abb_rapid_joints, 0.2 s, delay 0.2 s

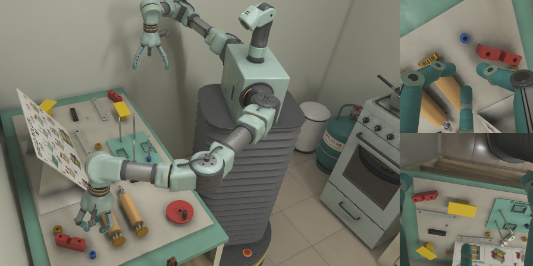R joints 107 60 -83 118 -120 132 102, 399 -298 1100, 0 0 -100, 0 100 0, 142, tips 0 -82 147, 71 41 147, -71 41 147. L joints 89 52 -90 67 -126 98 10, 606 452 946, 15 6 -99, 91 39 16, 32, tips 0 24 147, 21 -12 147, -21 -12 147. Torso joints 368. Base. Camera 480 1108 1847, -19 -75 -63, -98 17 9
T_ROB_R: MoveAbsJ [107.4,59.7,-83.4,117.7,-120.3,132.2,102.5], vmax, fine, tool0;
T_ROB_R: g_MoveTo 142.1;
T_ROB_R: Set_thumb [0.0,-81.8,146.7];
T_ROB_R: Set_index [70.7,40.8,146.7];
T_ROB_R: Set_middle [-70.7,40.8,146.7];
T_ROB_L: MoveAbsJ [89.0,51.5,-90.1,67.4,-125.8,97.7,10.0], vmax, fine, tool0;
T_ROB_L: g_MoveTo 31.9;
T_ROB_L: Set_thumb [0.0,23.6,146.7];
T_ROB_L: Set_index [20.8,-12.2,147.0];
T_ROB_L: Set_middle [-20.9,-12.1,147.0];
Set_torso [367.9];
Set_base [0.0,0.0,0.0];

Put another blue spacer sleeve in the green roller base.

T_ROB_R: MoveAbsJ [107.4,59.7,-83.4,117.8,-120.3,132.2,102.5], vmax, fine, tool0;
T_ROB_L: MoveAbsJ [83.0,49.2,-88.5,55.7,-123.2,88.7,2.0], vmax, fine, tool0;
T_ROB_L: g_MoveTo 32.3;
T_ROB_L: Set_thumb [0.0,23.5,146.7];
T_ROB_L: Set_index [21.3,-12.4,146.9];
T_ROB_L: Set_middle [-20.7,-12.0,147.0];
Set_base [-0.1,0.1,0.0];
